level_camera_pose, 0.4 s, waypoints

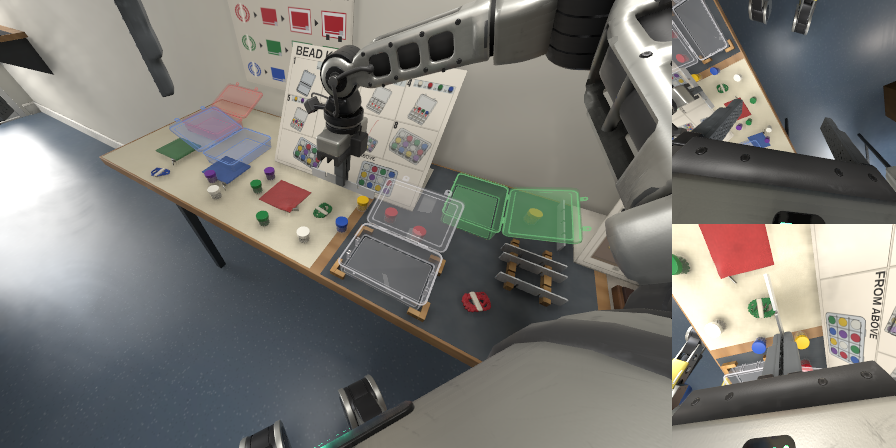R 13 344 434, 0 100 1, 52 -1 85, 2. L -210 81 220, 0 100 0, -92 0 -39, 110. Base. Head -23 49. Camera 434, 0 75 66, 100 0 0
R503586359500600501552499585002 L447520305500600500408500461110 B500500500 E500500

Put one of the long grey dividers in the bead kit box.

R525588325501600500551500586000
